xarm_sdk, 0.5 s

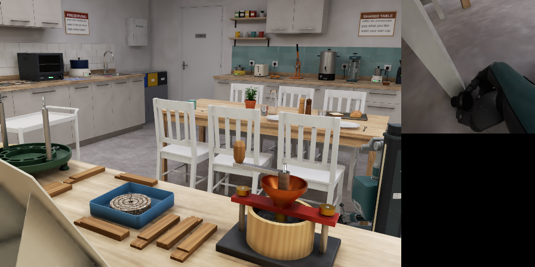R 696 -90 24, 71 36 -61, 45 -90 -2, 18, tips 15 24 124, 15 70 125, 6 44 70, -10 40 62, -21 40 56. Base. Camera -1865 1095 1357, 97 -3 -24, -2 -100 1
arm.set_servo_cartesian([696.0, -90.4, 23.9, -178.6, -52.4, 25.3])
arm.set_gripper_position(157)
arm.move_thumb(15.1, 24.0, 124.1)
arm.move_index(15.1, 70.0, 125.0)
arm.move_middle(6.3, 43.6, 69.8)
arm.move_ring(-9.8, 40.2, 61.9)
arm.move_little(-21.1, 39.5, 56.2)
base.move(0.0, 0.0, 0.0)

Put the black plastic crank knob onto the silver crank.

arm.set_servo_cartesian([689.1, -93.2, 29.1, -178.6, -52.4, 25.3])
arm.set_gripper_position(25)
arm.move_thumb(17.3, 50.5, 115.6)
arm.move_index(19.1, 43.1, 116.1)
arm.move_middle(6.3, 43.7, 63.6)
arm.move_ring(-9.7, 41.2, 57.6)
arm.move_little(-20.8, 40.4, 51.8)
